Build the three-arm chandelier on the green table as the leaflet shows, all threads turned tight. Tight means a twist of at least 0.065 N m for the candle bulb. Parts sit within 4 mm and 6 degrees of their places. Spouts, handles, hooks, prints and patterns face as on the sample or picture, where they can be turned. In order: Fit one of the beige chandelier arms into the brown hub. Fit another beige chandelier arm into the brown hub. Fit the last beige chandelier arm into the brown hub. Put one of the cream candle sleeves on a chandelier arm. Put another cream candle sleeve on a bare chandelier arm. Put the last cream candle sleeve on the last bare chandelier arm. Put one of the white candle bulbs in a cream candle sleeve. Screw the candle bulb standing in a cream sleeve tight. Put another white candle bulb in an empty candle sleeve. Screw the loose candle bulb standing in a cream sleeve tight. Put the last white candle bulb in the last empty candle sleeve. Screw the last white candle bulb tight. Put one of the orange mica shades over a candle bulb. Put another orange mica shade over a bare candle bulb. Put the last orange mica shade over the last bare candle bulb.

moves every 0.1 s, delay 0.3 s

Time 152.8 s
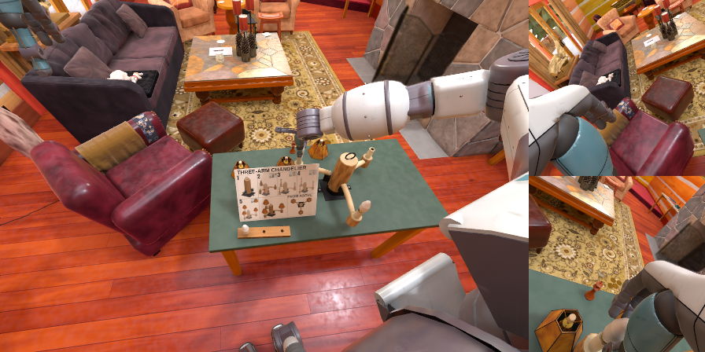C554 R538663404503600497514502599036t521530653i534586654m509586654e625552338 L397544355500600500541500409119t522514652i530370654m506370654e357566262

R500498501500487502500t500504500i500496500m500495500
R500499501500497502500t500499500i500496500m500496500
Rm500499500
Rt500503499i500501500m500499499
R500500500500509500500t500509498i499500500m500497499
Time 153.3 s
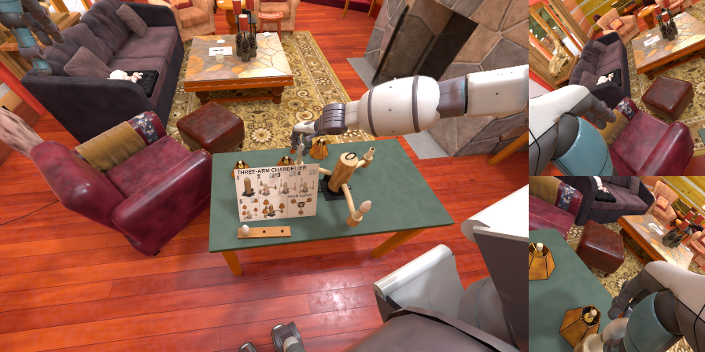C554 R539663403502600498452503588025t522535654i534581654m509580655e633547331 L397543354500600500541500409119t522514652i530370654m506370654e357566262

R500500500500524500500t501512497i499498499m500495498
R499500500501539499500m499494498
R499500501502549499500t501511498i500496499e478511518
R498500501502553499500m500493498
R498500501502556498500
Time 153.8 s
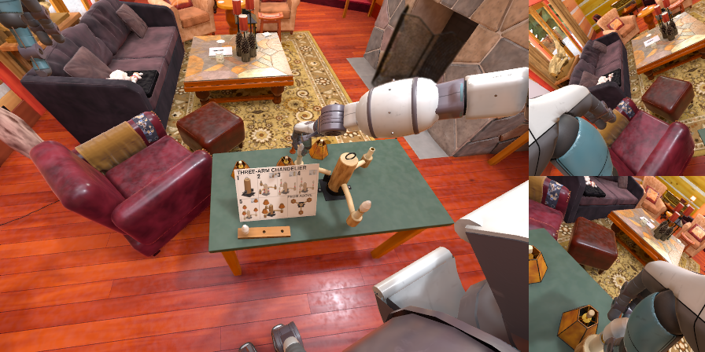C554 R539663403501600497466503594022t522537653i533580654m509579655e632548331 L397543354500600500541500409119t522514652i530370654m506370654e357566262

R498500500501557498500t500510497e455515530
R499500500501557498500
R499500501501557498500
R499500500501558497500
R499500500500558498500e459518516
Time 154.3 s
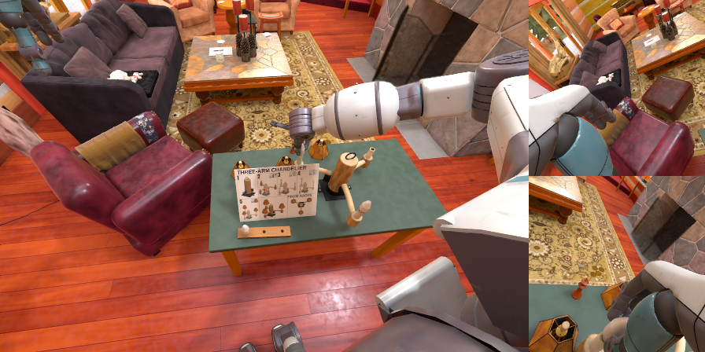C554 R539663404499600499559501581021t522537653i534579654m509579655e617555343 L397543354500600500541500409119t522514652i530370654m506370654e357566262

R499501500500557498500
R500501500500557498500e471514508
R500500500500557499500e476506508
R500500500501557499500
R500500500501557499500
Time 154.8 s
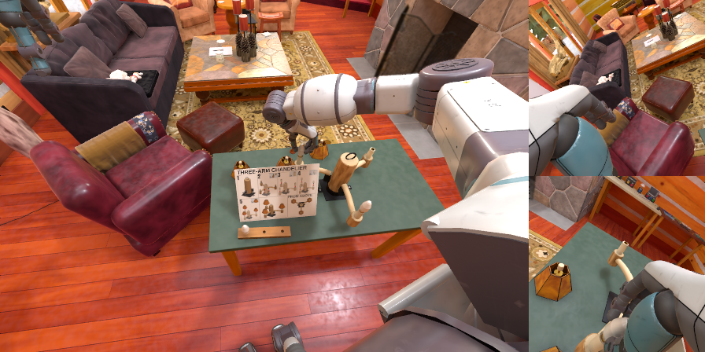C554 R539662405501600501599499488021t522537653i534579654m510579655e597565351 L397543354500600500541501409119t522514652i530370654m506370654e357566262

R500500500500557500500
R500500500501557500500e511508493
R500500500501557500500
R501500500501557500500
R500501500501556501500
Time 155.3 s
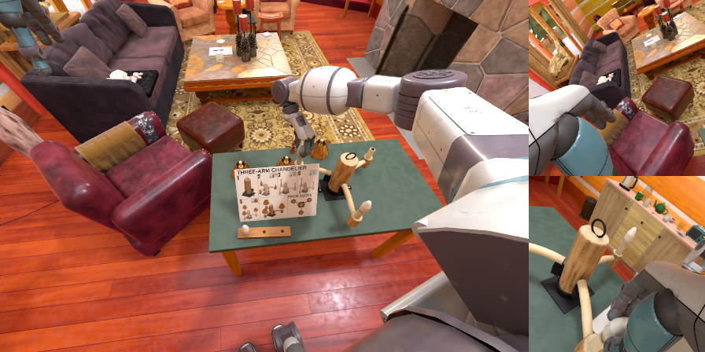C554 R539663405503600501528500404021t522537653i534579654m510579655e592571351 L397543354500600500541500409119t522514652i530370654m506370654e357566262

R500500500502556501500
R500500500502557501500e552492473
R500500500502557501500
R500500500502554501500t500505499i500499500m499497499
R500500499503549501500t500501500i500501500m500500501
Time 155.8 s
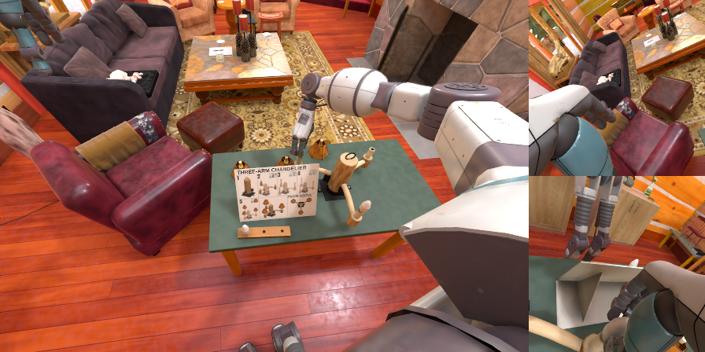C554 R539663405505600500431503428021t522537653i534579654m510579655e613571341 L397544354500600500541500409119t522514652i530370654m506370654e357566262

R500500499503544501500t500499500m500501500
R500500500502538501500i500501500
R500501500502533501500t500499500i500501500m500501500
R499500500502524501500i500502500m500502500
R499500499502511501500t500496500i500505500m500505500
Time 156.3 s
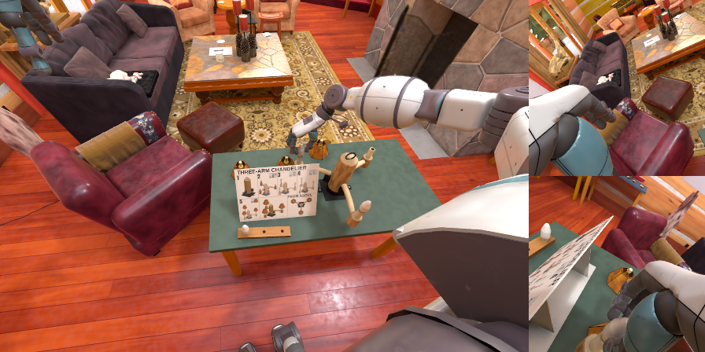C554 R539663404504600498401504512024t522535653i534580654m509580655e632564329 L397543354500600500541500409119t522514652i530370654m506370654e357566262

Rt500495499m500506499
R500501499501500500500t500495500
R500500499500495500500t499498500m500502500
R500500500499483500500
R500501500499472500500
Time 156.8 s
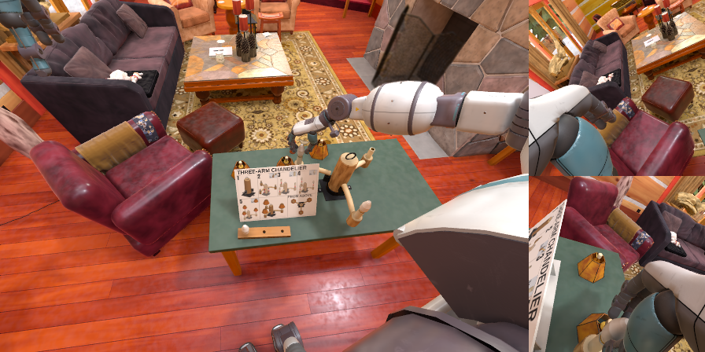C554 R539663404502600499408503539034t522531653i534585654m509585654e635562326 L397543354500600500541500409119t522514652i530370654m506370654e357566262

R500500501499465500500i500501500
R499500501499460501500
R499500501498455501500
R499500500498451500500
R499500501499448499500
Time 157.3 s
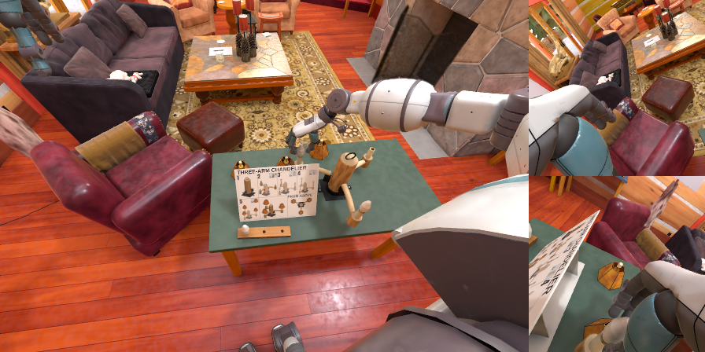C554 R539663404503600500400503497037t521529653i534586654m509587655e628567331 L397543354500600500541501409119t522514652i530370654m506370654e357566262

R499500501499447499500
R499499501498447499500
R499499501498447499500
R499499500498447498500
R499499500499447498500e466493517
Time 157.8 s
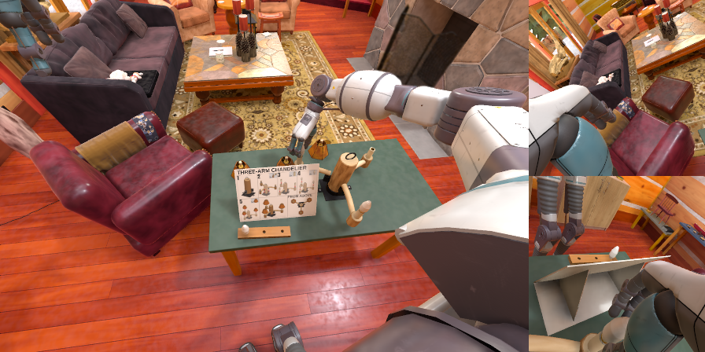C554 R539663404502600501442502418037t521529653i534586654m509587655e606573344 L397543354500600500541500409119t522514652i530370654m506370654e357566262

R499499501499447498500
R500499501499447499500i500501500m500499500
R500499500499451499500t500503500i500498500m500496500
R500499500500459499500t500505500i500494500m500494500
R499499500500473499500i500491500m500494499
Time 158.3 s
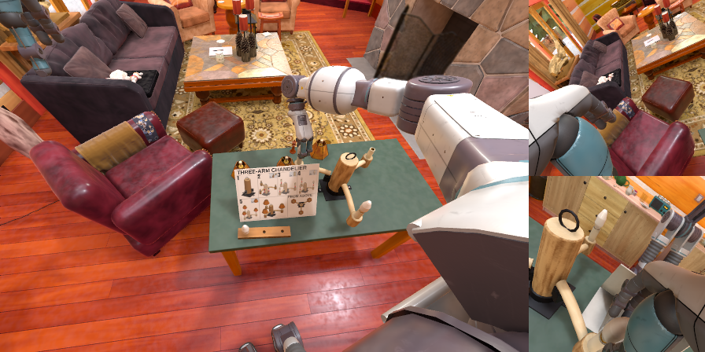C554 R539663405501600500535500406037t521529653i534586654m509587655e591571352 L397543354500600500541500409119t522514652i530370654m506370654e357566262

R500500500500488499500t500504500i500496500m500494499
Rt500503500i500496500m500496500
Rt500500501i500501500m500501500
Rt500503499i499499499m499499499
R500500501501509500500t501507498i499497499m499497498
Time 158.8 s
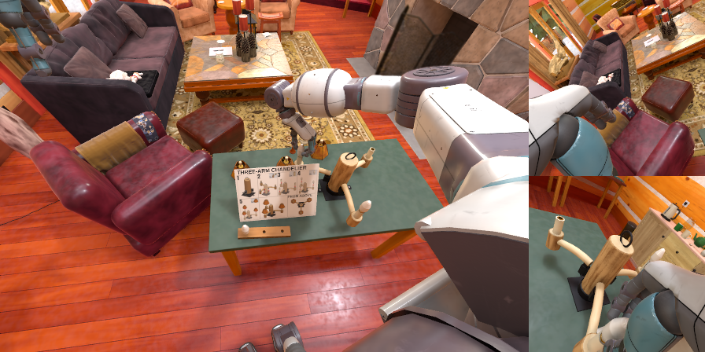C554 R539663405502600500577499436025t521534653i534580654m509580654e590568353 L397543354500600500541500409119t522514652i530370654m506370654e357566262

R500500500501522499500t501510497i499494499m500495498
R500501500501536499500t501505499i500496500m500496499
R500501500501546500500t501506499i500496499
R501500500501551500500t501507498i499496499m500496499e512506494
R501501500501552500500t501509498i499495499
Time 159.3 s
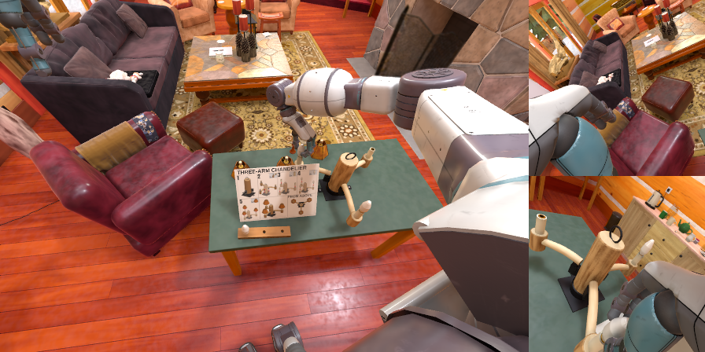C554 R539663405503600501561499421022t521536653i534579654m509579654e590569353 L397543354500600500541500409119t522514652i530370654m506370654e357566262

R501501500501552501500i499496499
R501501500501553501500t501510498i499494499m499495499
R501501500502553501500
R501501500502553501500
R501500500502553501500t506510498m500494498e548491473
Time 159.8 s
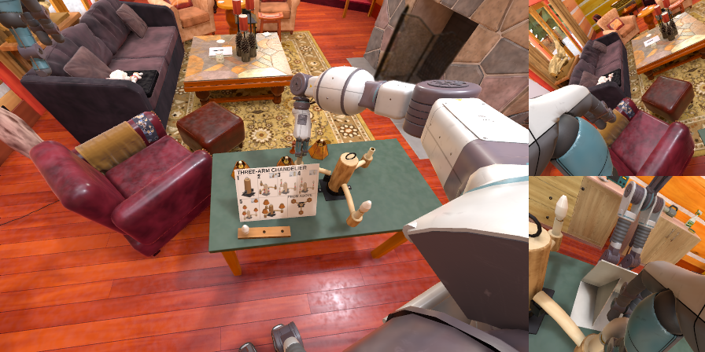C554 R539663405505600500462502408021t520536653i534578654m509578654e601573347 L397543354500600500541500409119t522514652i530370654m506370654e357566262

R499500500500487500500
Rt515510499i499500500m500492497
hold
R500500502i499496499
hold
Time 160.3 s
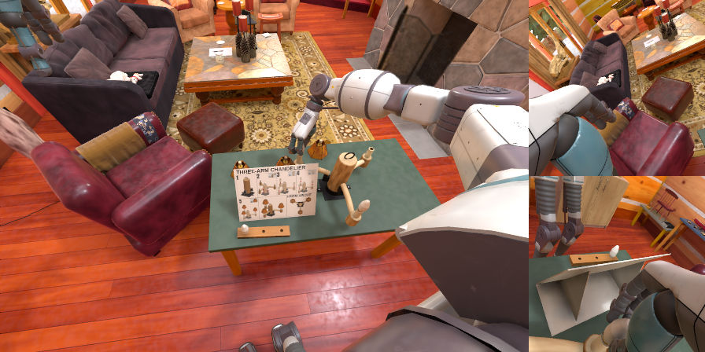C554 R538663405505600500437503422020t518537653i534577655m509578655e607573344 L397543355499600501541501409119t522514652i530370654m506370654e356566263

R502500500500504501500t505509498i498495498m500494497
R502500500501517501500
R502500500501531501500
R502500500502543501500t509509498
R502500500502548501500
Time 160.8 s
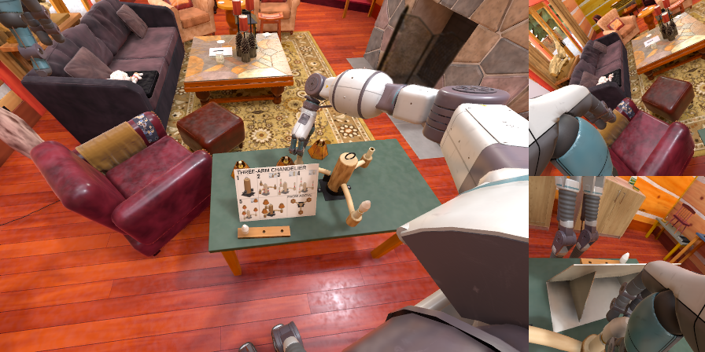C554 R539663405505600500431503428020t518537653i534577654m509579654e610573342 L397543354500600500541501409119t522514652i530370654m506370654e356566262

R501499500500492500500t511510498i499498500m499490497
hold
hold
Rt502511497m500493497 L497503503
hold
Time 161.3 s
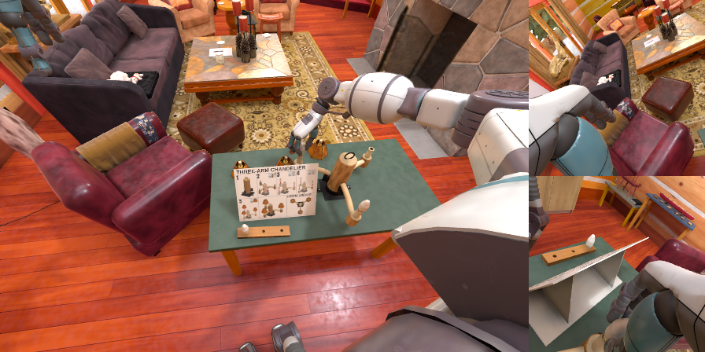C554 R539663405504600500416503446021t524536653i534576654m509578654e616573339 L397543355499600501541501409119t522514652i530370654m506370654e356566263

R502499498
R501500499500500500500t501510497
hold
hold
Rt500510498
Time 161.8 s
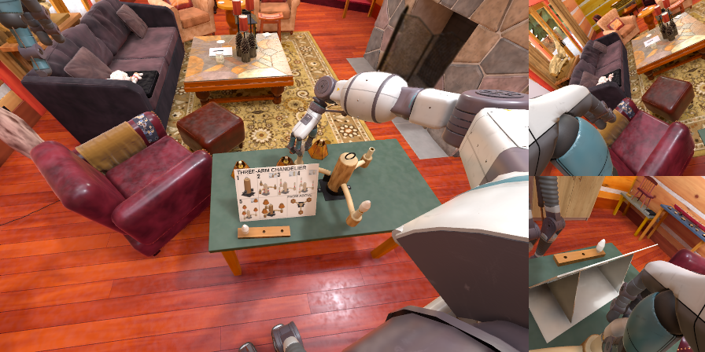C554 R539663405505600499416503446021t524537653i534576654m509579654e616572339 L397543355500600501541501409119t522514652i530370654m506370654e356566262

hold
hold
hold
R500500500
hold
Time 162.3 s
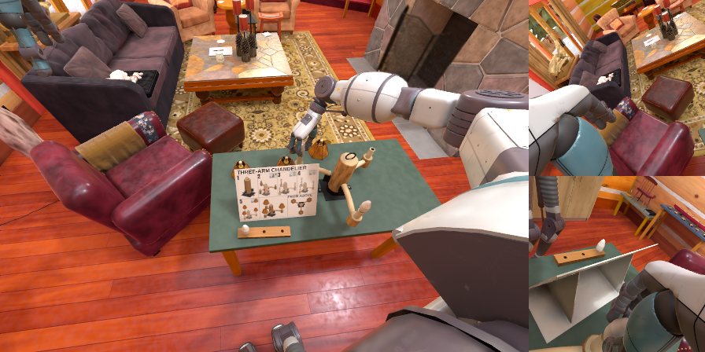C554 R540663404505600499416504446021t524536653i534576654m509578654e617572338 L397544354500600500541500409119t522514652i530370654m506370654e357566262

hold
Rt499510498
Rt499508498i499497499m500495498
R500501500t500503499i500499499m500498499
Rt501500500i500501500m500501500
R501501501t500499500
Rt500499500i500501500
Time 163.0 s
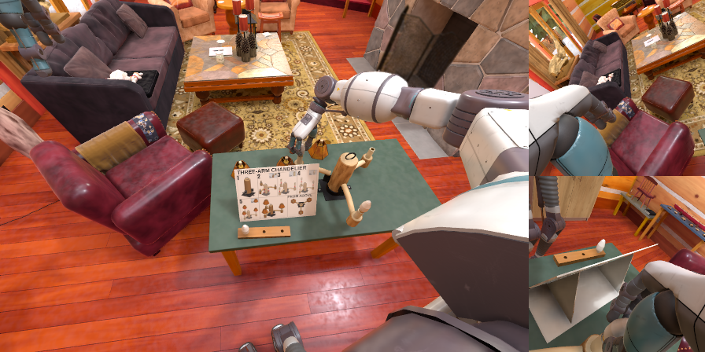C554 R540663404505600499416504446021t523536653i534576654m509579654e617572338 L397544354500600500541500409119t522514652i530370654m506370654e357566262

Rt500499500i500501500m500501500
Rt500498500i500502500
Rt500499500
Rm500501499
Rt500499500i500502500m500503499
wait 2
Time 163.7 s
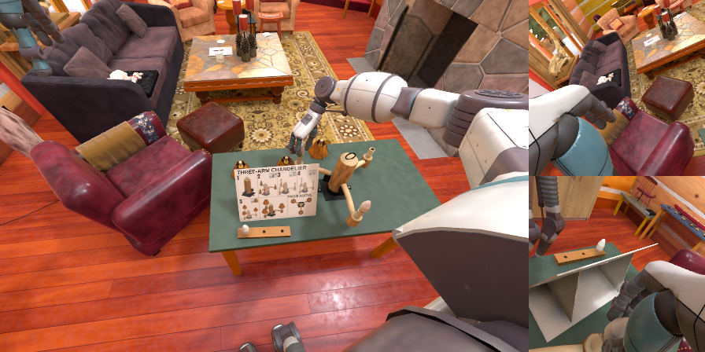C554 R540663404505600499416504446028t523533653i534581654m509584654e617572338 L397544354500600500541500409119t522514652i530370654m506370654e357566262

R499498500t500498500i500503500
R499490500t499496500i500505500m500502501
R498479500t499498500i499503500m500501501
R496465498500499500500t499496500i499505500m500504500
R493458493t499496500m500504500
R484461480500499501500i500503500
R474471468500499501500t499498500
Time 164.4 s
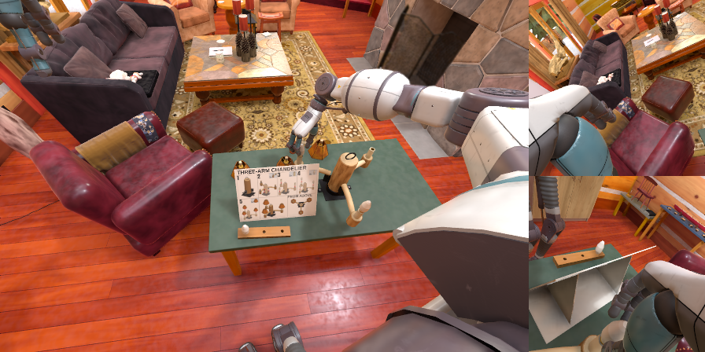C554 R539657404505600499416504446035t523530653i534586654m509586655e619569338 L397544354500600500541500409119t522514652i530370654m506370654e357566262

R468481460500498501500
R467488457
R466495456499498501500
R466499456
R466503456499498502500e498502501
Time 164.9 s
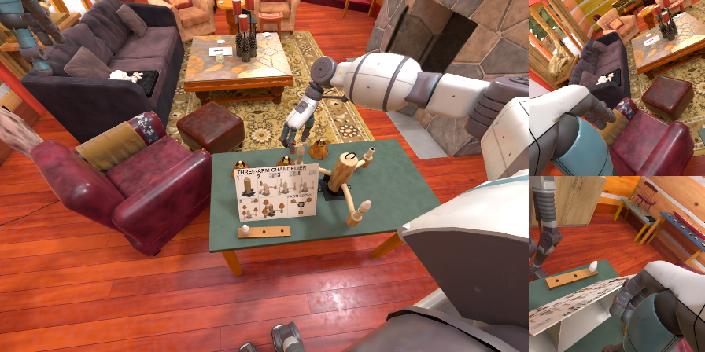C554 R528641390504600501418504443042t522527653i533589654m509589654e624564335 L397544355500600500541500409119t522514652i530370654m506370654e357566262

R466506456
R466509456500498501500
R467513456500498501500
R468517457
R468521458500499502500
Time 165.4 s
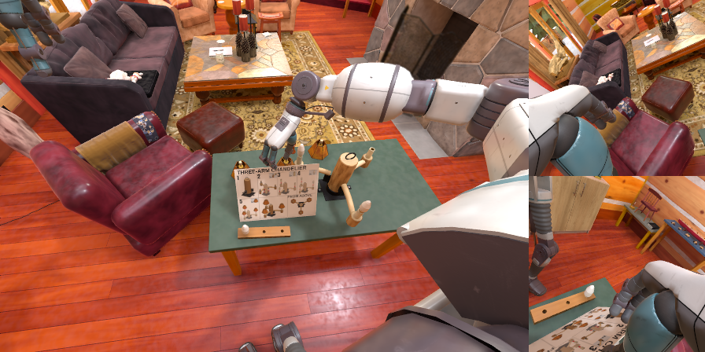C554 R509642366503600500419502441043t522526653i533589654m509589655e623566336 L397544355500600500541500409119t522514652i530370654m506370654e357566262

R470525460500498502500
R472530462e482519506
R474535466500499501500e481520505
R477540469500498501500e481524502
R482544475500498502500e482526500
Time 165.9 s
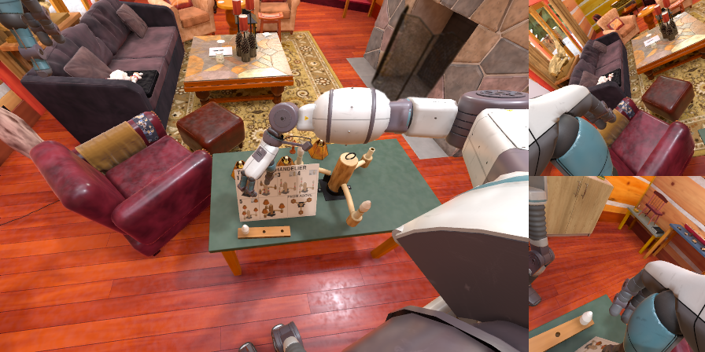C554 R493653343502600501421502439043t521526653i533589654m509589655e615575339 L397544355500600500541500409119t522514652i530370654m506370654e357566262

R487546480e484525498
R492542488500499501500
R495534494
R499528497500499501500
R500521498
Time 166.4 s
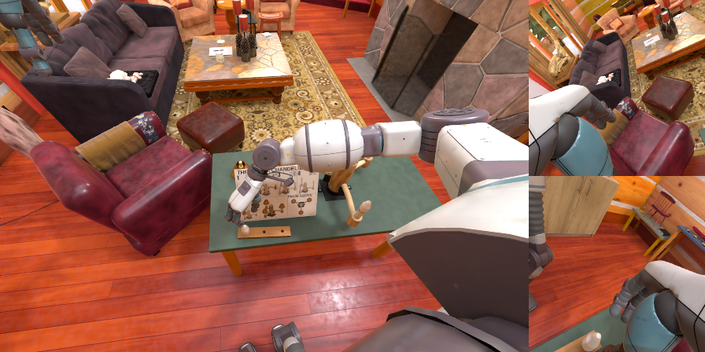C554 R483675329500600500423500437043t521526653i533589654m509590655e605588339 L397544354500600500541500409119t522514652i530370654m506370654e357566262

R500511500
hold
hold
hold
R499508500
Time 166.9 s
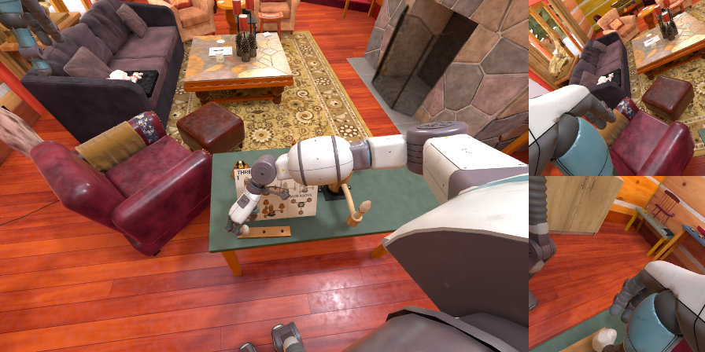C554 R482686328499600500423500436043t521526653i533589654m509590655e603592337 L397543354500600500541501409119t522514652i530370654m506370654e357566262

R498515500t500502500i500499500m500498500
R499520500t500505500i500495500m500495500
R499519501t500509500i500492500m500492500
R500517500t500506500i500491500m500495500
R500513500t500504500i500495500m500495500
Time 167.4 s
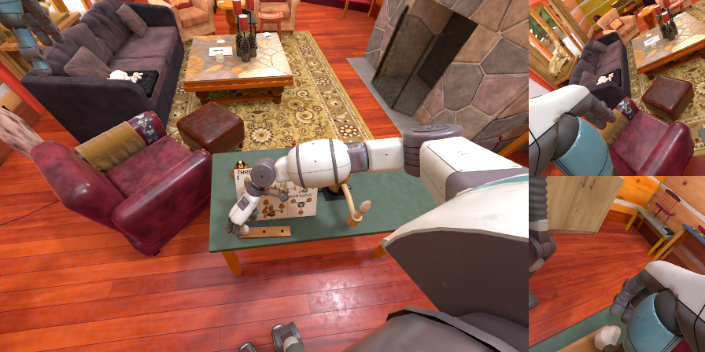C554 R481690328499600500423500436041t522527653i533589654m509588655e602594337 L397544354500600500541500409119t522514652i530370654m506370654e357566262

R500508499t500503500i500497500m500496500
Rt500503500
Rt500502499m500499499
R501501501500501499500t500507498i500497499m500498498
Rt501510497i499495498m500496498
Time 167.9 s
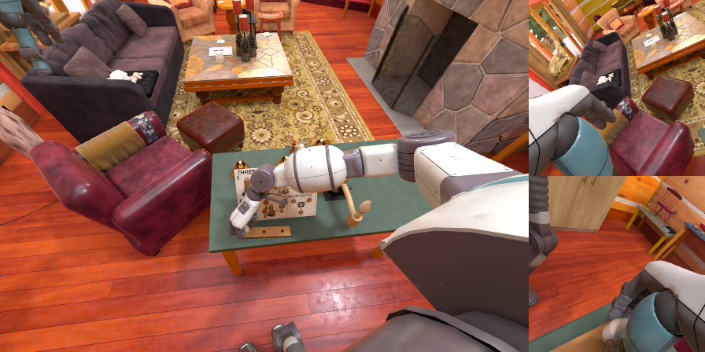C554 R481697329499600500423500436024t522535653i533579655m509580655e600598336 L397543354500600500541501409119t522514652i530370654m506370654e357566262

R500500500
Rt501509498i499494499m500495499
hold
hold
hold
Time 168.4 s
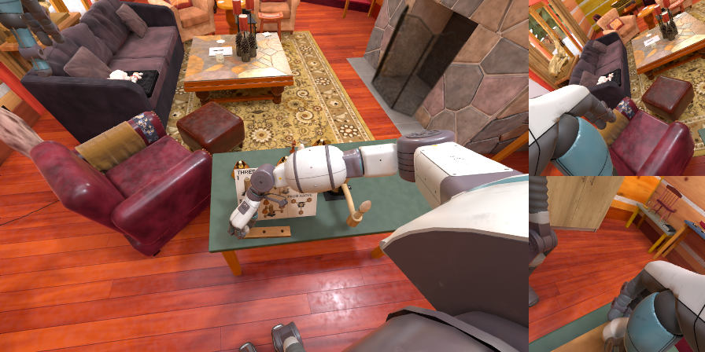C554 R481697329500600500423500436022t522537652i533579654m509579654e600598336 L397544354500600500541500409119t522514652i530370654m506370654e357566262

R500490501
R500480501500498500500e504488505
R502470500500491500500e501484509
R505465500500482500500e498483511
R513460500500475500500 L500501500
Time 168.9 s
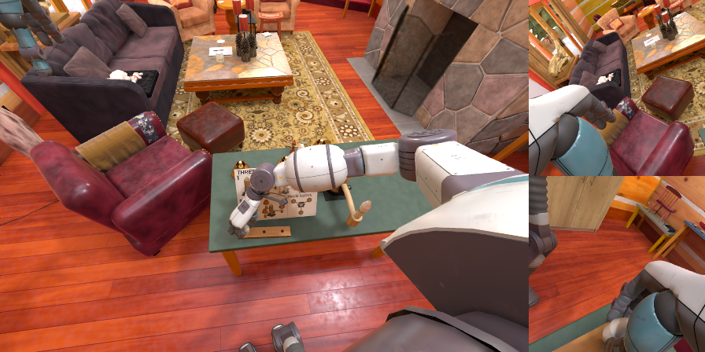C554 R481693329500600501424500435021t521537653i533578655m509579654e601596337 L397544354500600500541500409119t522514652i530370654m506370654e357566262

R521456501500470500500
R531459501499468499500
R537463501499467499500
R542468502499467499500
R545472503500467498500
